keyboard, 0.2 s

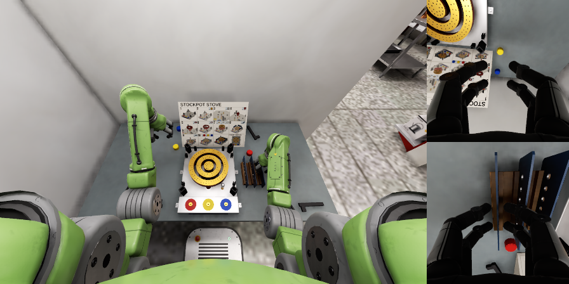R 276 771 353, 0 100 0, -100 0 -1, 20, tips 19 -18 146, 18 17 147, -18 17 146, -18 -17 146. L -232 528 419, -1 96 27, -100 1 -7, 34, tips 19 25 146, 18 -25 147, -18 -25 147, -18 25 146. Base. Head 0 55. Camera 847, 0 82 57, 100 0 0

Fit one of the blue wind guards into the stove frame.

R> d1 f2
